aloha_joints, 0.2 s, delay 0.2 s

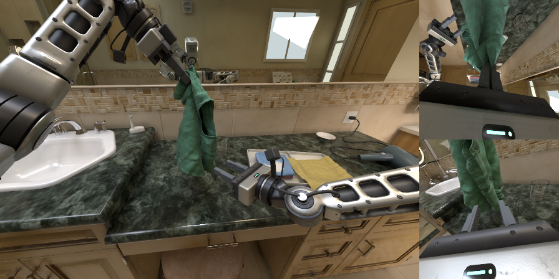R joints 101 54 -126 132 -30 -42 -63, 468 -74 184, 78 61 -14, 62 -79 0, 42. L joints 102 11 -44 51 -91 100 135, 558 27 425, 18 -62 -77, 98 4 21, 2. Torso joints 316. Base. Head -4 28. Camera 131 -6 462, 88 -6 -47, -7 -100 0
[1.783, 0.187, -0.773, 0.889, -1.584, 1.739, 2.348, 0.02, 1.756, 0.941, -2.198, 2.301, -0.518, -0.736, -1.091, 0.38, 0.316, 0.000, 0.000, 0.000, -0.069, 0.490]

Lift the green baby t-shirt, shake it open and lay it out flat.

[1.782, 0.187, -0.773, 0.890, -1.584, 1.738, 2.349, 0.00, 1.756, 0.941, -2.198, 2.301, -0.518, -0.736, -1.091, 0.38, 0.316, 0.000, 0.000, 0.000, -0.069, 0.491]
